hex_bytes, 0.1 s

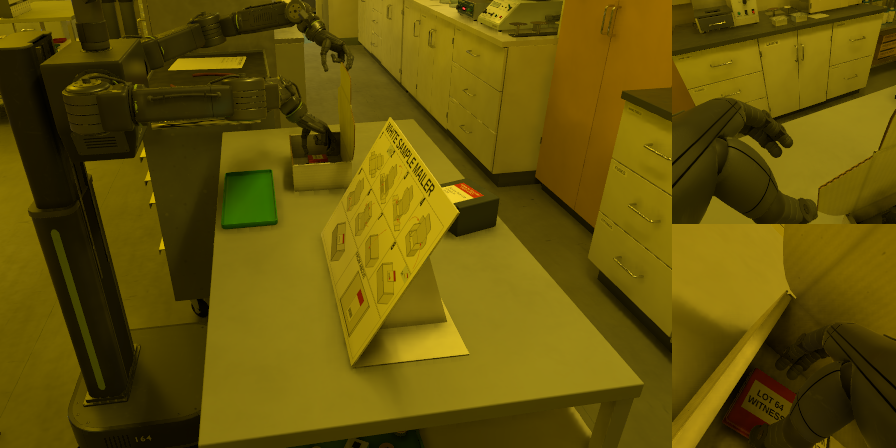R -64 580 1479, 1 100 0, 99 -1 11, 51, tips 13 7 105, 20 71 106, 5 71 105, -9 34 56, -18 33 50. L -5 380 1617, 6 82 -57, -100 0 -10, 48, tips 13 -9 105, 20 -69 105, 5 -69 105, -8 -34 55, -18 -33 50. Base. Camera 621, -1 49 87, 100 2 0

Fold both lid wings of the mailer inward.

7C57F36FB7F582D8018B78038187F47F38237F38008187F48007FF7F18008008008057FC8188008008007F78017DF800800816800800800800800800800800800800800800800
